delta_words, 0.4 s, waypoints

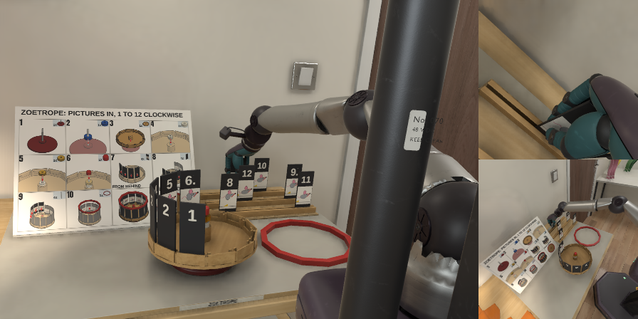R 15 397 1207, 0 100 -1, -48 1 88, 0, tips 15 39 124, 21 55 125, 4 53 125, -13 50 122, -28 52 109. Base. Camera 460, 2 26 97, 100 -8 0

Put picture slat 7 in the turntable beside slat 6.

R up 74 near 2 tipaway 1 close 1t501507498i501497499m500499501r500499499l500500500 B501501500
